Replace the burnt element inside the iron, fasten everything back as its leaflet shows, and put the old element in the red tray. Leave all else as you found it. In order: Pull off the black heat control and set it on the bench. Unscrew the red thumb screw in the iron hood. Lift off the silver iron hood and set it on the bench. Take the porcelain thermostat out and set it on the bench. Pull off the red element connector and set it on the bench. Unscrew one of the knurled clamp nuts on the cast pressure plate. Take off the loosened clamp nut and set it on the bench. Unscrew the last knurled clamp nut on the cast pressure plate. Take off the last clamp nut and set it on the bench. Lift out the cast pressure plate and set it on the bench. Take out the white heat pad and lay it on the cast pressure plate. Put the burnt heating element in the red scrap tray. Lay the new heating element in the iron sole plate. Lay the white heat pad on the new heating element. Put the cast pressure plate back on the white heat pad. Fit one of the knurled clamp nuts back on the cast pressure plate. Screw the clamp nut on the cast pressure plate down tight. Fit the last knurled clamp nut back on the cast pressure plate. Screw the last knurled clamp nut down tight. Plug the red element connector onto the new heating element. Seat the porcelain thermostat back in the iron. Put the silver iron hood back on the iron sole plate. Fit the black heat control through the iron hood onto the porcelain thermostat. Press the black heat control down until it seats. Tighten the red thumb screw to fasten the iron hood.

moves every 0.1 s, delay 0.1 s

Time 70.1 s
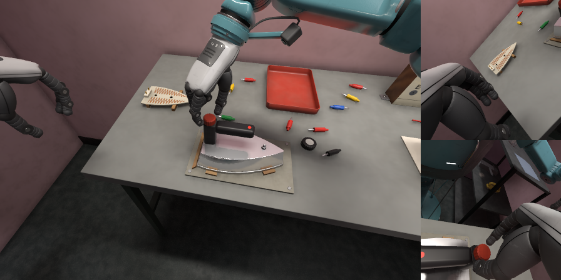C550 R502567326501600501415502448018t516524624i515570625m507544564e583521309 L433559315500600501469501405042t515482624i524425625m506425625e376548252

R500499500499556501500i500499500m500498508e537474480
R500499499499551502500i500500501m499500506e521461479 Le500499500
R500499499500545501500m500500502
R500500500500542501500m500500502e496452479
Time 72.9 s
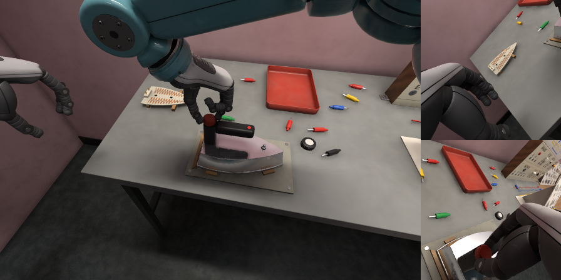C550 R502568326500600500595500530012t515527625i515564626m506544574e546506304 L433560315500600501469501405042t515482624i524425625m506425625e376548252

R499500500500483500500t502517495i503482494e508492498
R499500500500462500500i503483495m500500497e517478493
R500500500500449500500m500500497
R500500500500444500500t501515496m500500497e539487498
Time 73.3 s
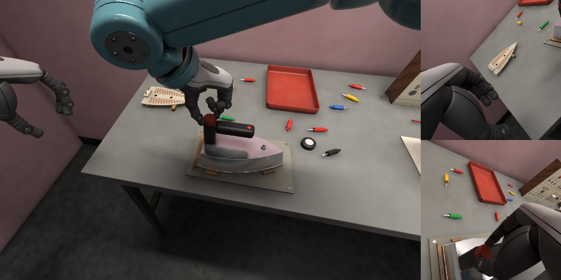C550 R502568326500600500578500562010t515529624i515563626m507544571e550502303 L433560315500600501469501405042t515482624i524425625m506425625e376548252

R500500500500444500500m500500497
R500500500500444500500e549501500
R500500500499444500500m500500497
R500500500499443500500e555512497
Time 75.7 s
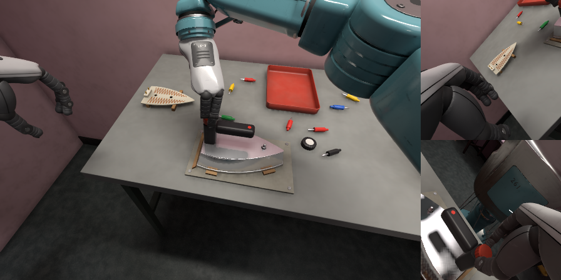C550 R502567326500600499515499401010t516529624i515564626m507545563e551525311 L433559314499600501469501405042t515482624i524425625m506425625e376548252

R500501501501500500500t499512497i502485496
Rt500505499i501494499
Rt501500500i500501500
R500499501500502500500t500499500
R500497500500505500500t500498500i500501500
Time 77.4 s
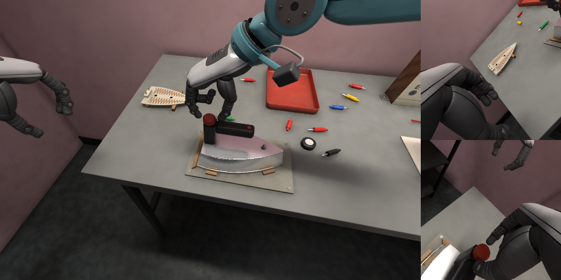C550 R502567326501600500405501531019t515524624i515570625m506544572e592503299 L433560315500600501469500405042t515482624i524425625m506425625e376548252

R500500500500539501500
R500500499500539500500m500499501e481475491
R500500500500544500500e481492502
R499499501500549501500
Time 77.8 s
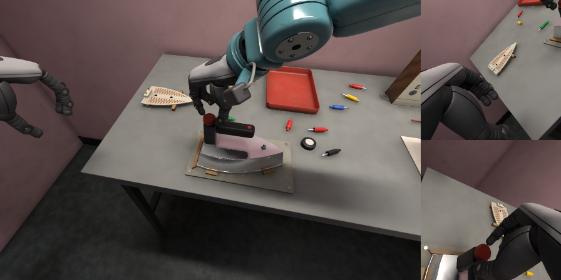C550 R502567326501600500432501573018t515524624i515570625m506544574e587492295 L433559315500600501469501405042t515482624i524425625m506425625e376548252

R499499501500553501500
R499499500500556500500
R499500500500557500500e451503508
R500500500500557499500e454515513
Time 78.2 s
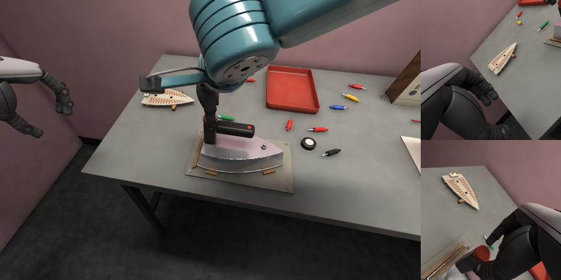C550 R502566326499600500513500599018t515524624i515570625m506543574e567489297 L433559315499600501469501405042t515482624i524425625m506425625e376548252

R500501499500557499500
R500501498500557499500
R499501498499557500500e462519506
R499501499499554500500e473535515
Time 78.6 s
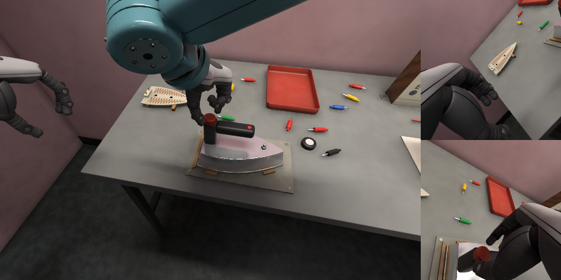C550 R502566326500600500582500557018t515524624i515570625m506543574e549496300 L433559315499600501469501405042t515482624i524425625m506425625e376548252

R500501500500535500500e487530514
R501501499500514499500
R500499499
hold
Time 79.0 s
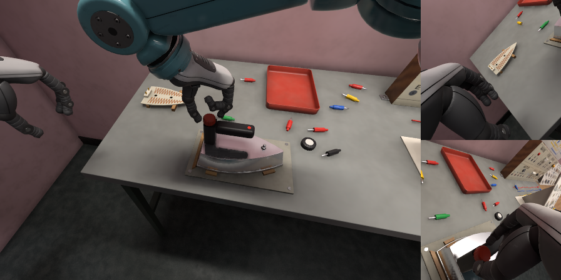C550 R502567326500600500596500529018t515524624i515570625m506543574e546504303 L433560315499600501469501405042t515482624i524425625m506425625e376548252

hold
hold
R500502499t500502500i500498500
R500504499t500504500i500495500e503507504
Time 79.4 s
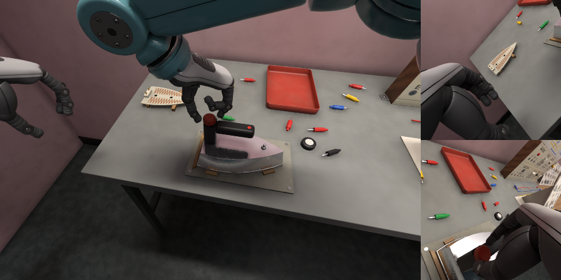C550 R502567326500600500596500529018t515524624i515570625m506543574e546504303 L433560315500600501469501405042t515482624i524425625m506425625e376548252

Rt500504500e504511506
R500501500500499501500t500504500i500495500
R500501501500498501500t499504500i500495500
R500500501500493500500t500499500i500499500
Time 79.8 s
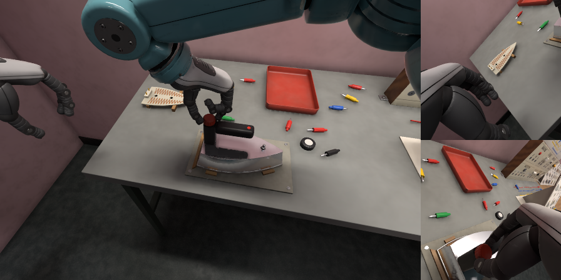C550 R502568326499600500595501530012t515528624i515565626m506543574e547507305 L433560315500600501469500405042t515482624i524425625m506425625e376548251

R499500500500475500500t501505499i501494498m500500499e508478491
R500500500500456500500t501511497i502488496m500500497e520470489
R501499500500446500500t501515496i503484495
R500499499500444500500m500500497
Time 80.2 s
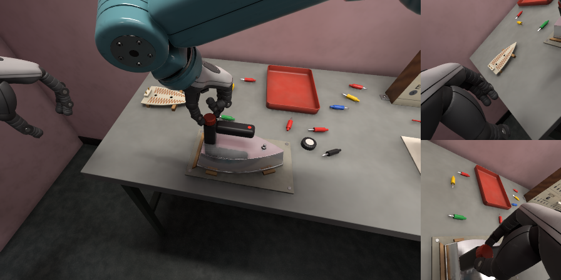C550 R502568326500600500566500575010t516528624i515564625m507543572e555498302 L433560315500600501469501405042t515482624i524425625m506425625e376548252

R500499500500444500500t500515496m500500497
R500499500500444500500m500500497
R501499500500444500500m500500497
R501500500499444500500m500500497e555515497
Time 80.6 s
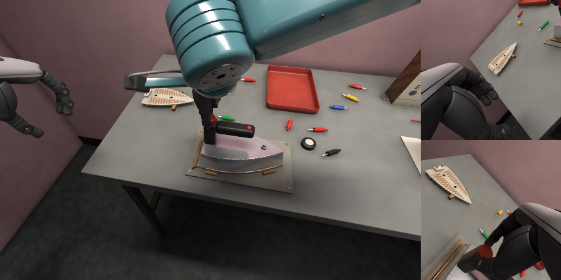C550 R502568326501600500489500599010t517529624i516564625m507544568e576501303 L433560315500600501469501405042t515482624i524425625m506425625e376548251

R501500500499445501500
R501500500500448501500m500500497
R501500500500452501500
R501499501499455500500
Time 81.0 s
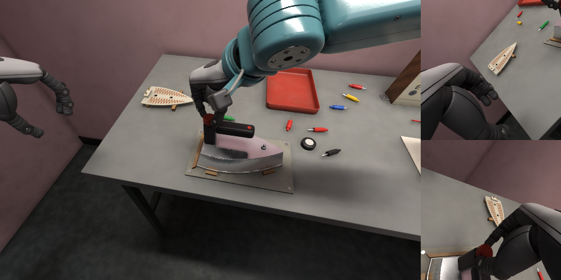C550 R502568325501600500424500564009t517530624i516564625m507544565e593509302 L433560315500600501469501405042t515482624i524425625m506425625e376548251

R500499501499456500500i502484495m500501498
R500500501499455501500e504540510
R500500501499453501500e493549515
R501500501499450500500
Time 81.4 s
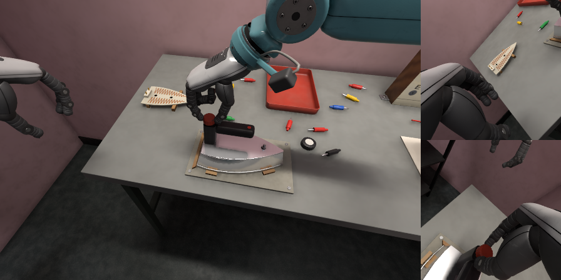C550 R502567325501600500400500504010t517529624i516564625m507545563e594524306 L433559314499600501469501405042t515482624i524425625m506425625e376548252

R501500501500446500500
R500500501500444500500
R500500501499443500500e449506513
R500500500499443499500e445496509
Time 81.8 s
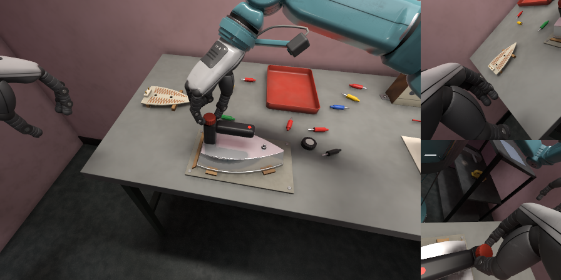C550 R502567326499600501428500431010t517529624i516564625m507545563e578532311 L433559314499600501469501405042t515482624i524425625m506425625e376548252

R500500500500443499500
R500500500500443499500e442488501
R499500500500445499500e447477495
R499500500500462499500
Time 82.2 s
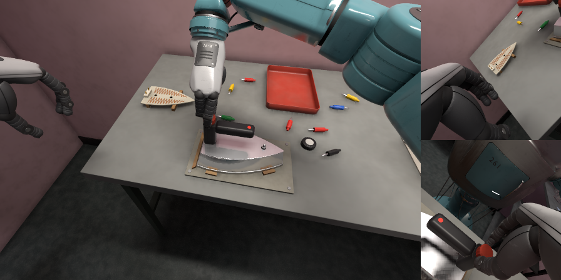C550 R502567326499600500491500400010t517529624i516564625m507545563e561529312 L433560315499600501469500405042t515482624i524425625m506425625e376548252

R500500500501483499500e484490497
R500500500
Rt498512496i502486496
Rt497508498i501491498
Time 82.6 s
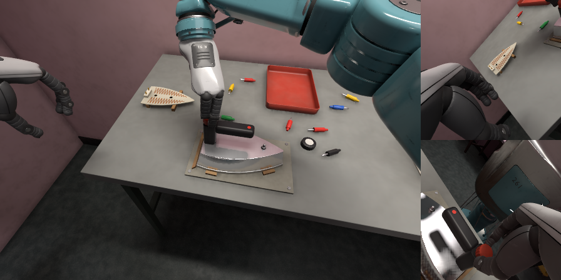C550 R502568326499600500516501401010t517529624i516564625m507545563e552524311 L433560315499600501469501405042t515482624i524425625m506425625e376548252

Rt498504499i500495499
Rt500501500i500499500
R500499500500501500500t501500500i500500499
R500498500500503500500t501499500i501501500
R500497500500512500500t500498500i500502500
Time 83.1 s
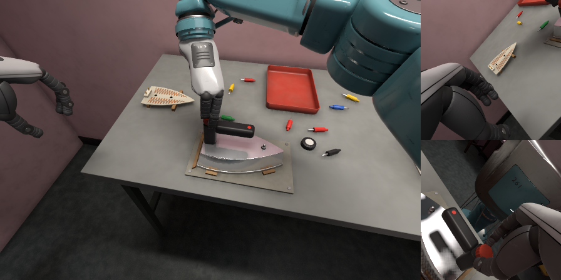C550 R502567326499600500515501401013t517528625i515566625m507545563e552524311 L433560315500600501469501405042t515482624i524425625m506425625e376548252

R500497500500532500500t500498500i500502500
R500499500500549500500t500497500i500503500e546498502
R501500500499556500500m500499503
R500500500499557500500t499498500m500500506e557495494
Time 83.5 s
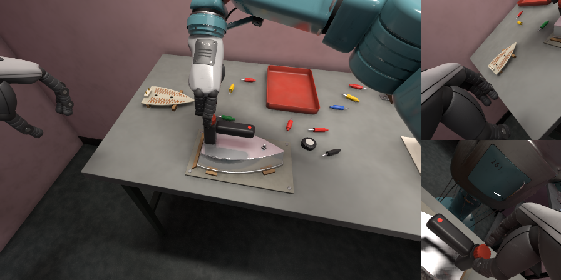C550 R502567326500600501464501407016t517525624i516569625m507545563e568523312 L433560315500600501469501405042t515482624i524425625m506425625e376548251

R500500500500557501500t498499500i499501500m500498507
R501499500500557501500m500500506e552484484
R501499500500557501500m500500505
R500499500500554501500m500500502e530466479
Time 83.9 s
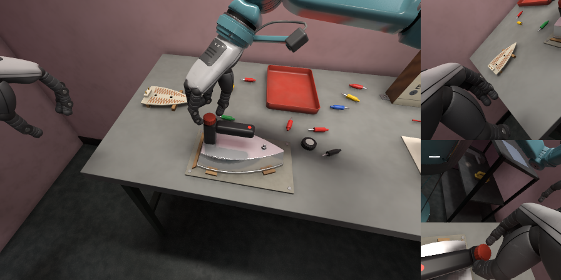C550 R502566326502600501407502463018t516524624i515570626m507543571e589517306 L433559315500600501469501405042t515482624i524425625m506425625e376548251

R499500500500549502500m500500502e516458478
R500500499500544502500m499500502
R500500499500540501500e490450477
R500500500500538500500
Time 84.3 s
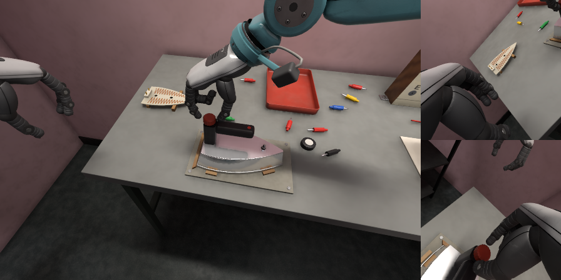C550 R502567326500600500405500531018t515524624i515570626m506543573e591499298 L433560315500600501469501405042t515482624i524425625m506425625e376548252

R500499500500537500500e475461481
R500499499500539500500e480481492
R500500500500543500500e483499505
R499500501500548501500e476502509
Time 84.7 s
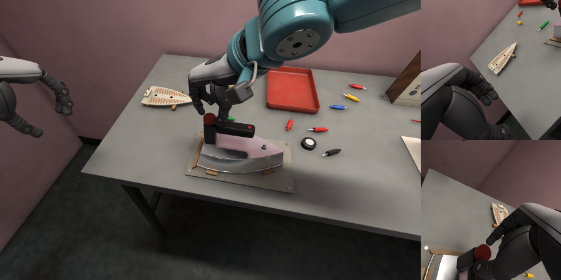C550 R502566325501600500436501577018t515524624i515570626m506543574e582488293 L433559314499600501469501405042t515482624i524425625m506425625e376548252

R499500501500552501500
R499500500500555500500e452496505
R500499500500557499500e454508511
R500501500500557499500
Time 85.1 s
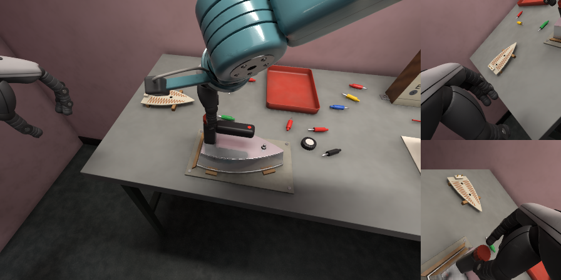C550 R502566326500600500507500600018t515524624i515570626m506543574e565489296 L433559315499600501469501405042t515482624i524425625m506425625e376548252

R500501499500557500500
R499500498500557500500
R499500498499556500500e468528513
R500501499499551500500e480541521
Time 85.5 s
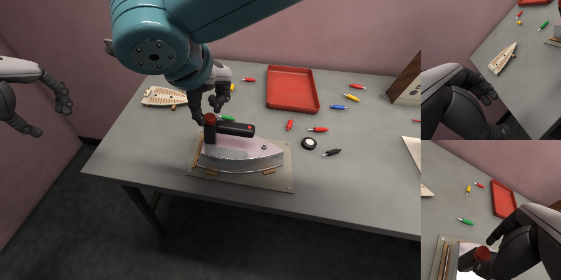C550 R502566326499600500578500562018t515524624i515570626m506543574e548495299 L433559314499600501469501405042t515482624i524425625m506425625e376548252

R501502500499531499500
R500501500500511499500
hold
hold
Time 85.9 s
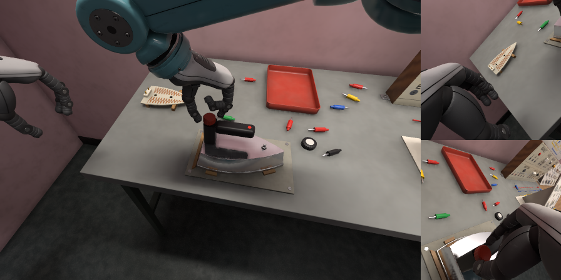C550 R502566326500600500596500529018t515524624i515570626m506543574e545502302 L433559314499600501469501405042t515482624i524425625m506425625e376548252

hold
hold
R500502499t500504500i500496500e502505503
R500504499t500505500i500494500e503509505
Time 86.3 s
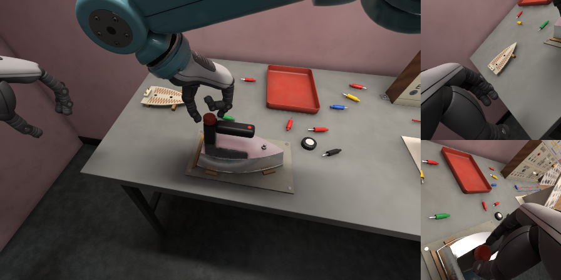C550 R502566326500600500596500529018t515524624i515570626m506543574e545502302 L433559314500600501469501405042t515482624i524425625m506425625e376548252

Rt500505500e503511506
R500501501499499500500t499505500i500494500
R500500500500498500500t500501500i500498500
R500500500500494500500t501506498i501492498m500500499
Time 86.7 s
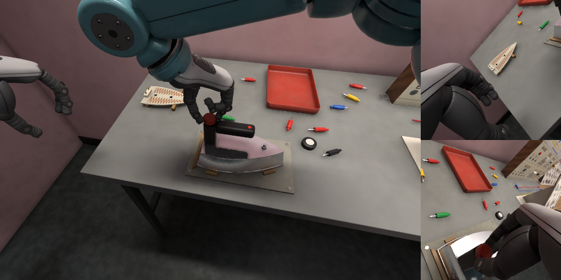C550 R502567326500600500595500530011t515528625i515566626m506543574e547506304 L433559314499600501469501405042t515482624i524425625m506425625e376548252

R500500500500475500500t501512497i502487496m500500497e510479492
R500500500500455500500t501516495i503484494e521470489
R500500500500446500500m500500497
R500500500500444500500t501516495i502484495m500500497
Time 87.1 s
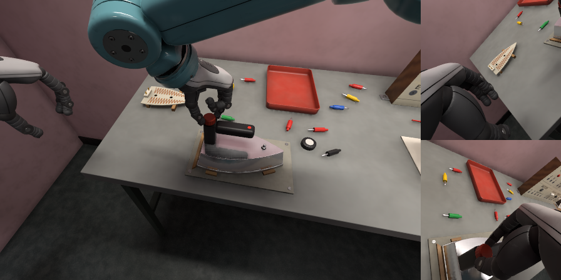C550 R502568326500600500573500568009t516530624i516564625m506543571e555498302 L433560315500600501469501405042t515482624i524425625m506425625e376548252

R500499500500444501500m500500497
R500500500500444500500m500500497
R500500500499444500500e554510499
R500500500499444500500i503483495m500500497
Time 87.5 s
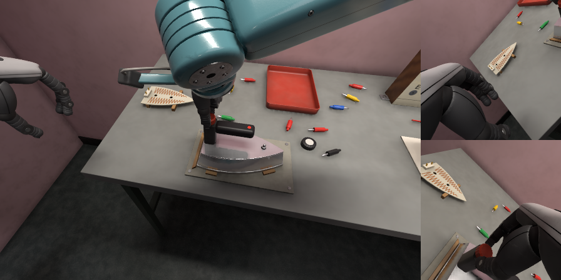C550 R502568326500600500499500600009t516530624i515564625m506543568e576500303 L433560315500600501469501405042t515482624i524425625m506425625e376548252

R500500500500446500500
R500500500500448500500m500500497e541521496
R500500500500451500500
R500500500500454501500
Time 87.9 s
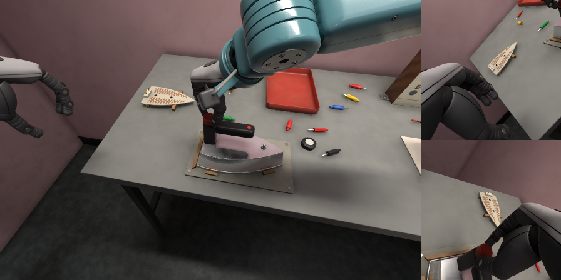C550 R502567326501600500429501571009t516530624i515564626m506543565e593508302 L433559314500600501469501405042t515482624i524425625m506425625e376548251

R500500500500456501500m500501498
R499500500500456500500e502539511
R500500500500454499500e493549515
R500500500500451499500
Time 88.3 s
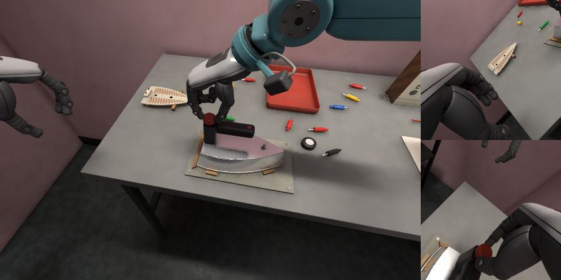C550 R502567326500600500401500514010t516529624i515564626m506544563e594524306 L433559314499600501469501405042t515482624i524425625m506425625e376548252

R500501499500447500500
R500501499500444500500
R500500500500443500500e451507513
R500501500500442499500e446496509
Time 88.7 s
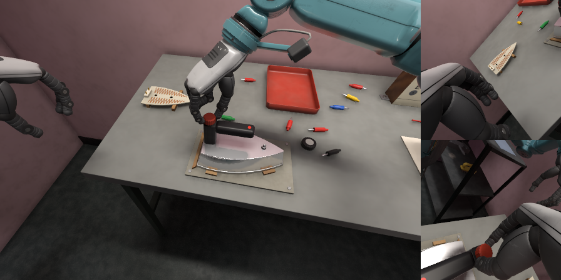C550 R502567326500600500419500441010t515530624i515564626m506544562e578532311 L433560315499600501469500405042t515482624i524425625m506425625e376548252

R500501499501443499500
R500501499501443499500e444488501
R500501500501444499500e448476495
R500500500501460499500
